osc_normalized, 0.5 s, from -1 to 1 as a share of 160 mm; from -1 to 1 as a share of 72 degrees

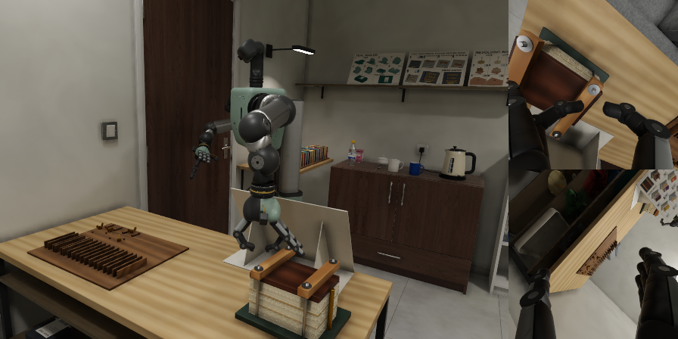R 279 -221 201, 34 76 -56, -31 65 69, 126, tips 0 -76 145, 23 74 147, 0 74 147, -23 74 147. L 311 816 206, 0 -1 -100, 93 -37 0, 25, tips 0 22 129, 23 -102 130, 0 -20 131, -23 -100 131. Base. Camera 611 1604 592, -33 -92 -21, -94 33 4

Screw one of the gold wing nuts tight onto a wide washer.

[0.000, 0.000, 0.000, 0.000, 0.000, 0.000, -1.00, 0.000, 0.000, 0.000, 0.000, 0.000, 0.000, 0.000, 0.000, 0.000, 0.000, 0.000, 0.000, 0.000, 0.000, 0.000, 0.000, 0.000, 0.000, -1.00, 0.000, 0.312, 0.081, 0.000, 0.150, 0.095, 0.000, -0.315, 0.084, 0.000, 0.169, 0.105, 0.000, 0.000, 0.000]
